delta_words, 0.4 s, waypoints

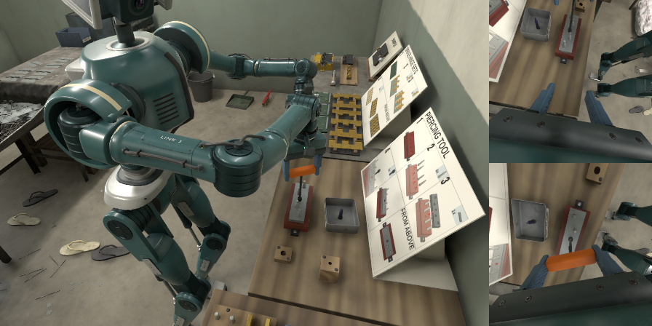R 129 579 676, 1 100 -1, -97 0 -23, 79. L 155 582 901, -14 82 -55, -97 1 26, 58. Base. Camera 1548, -4 62 78, 100 6 0

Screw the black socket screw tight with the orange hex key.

R up 8 cw 7 close 14 L right 0
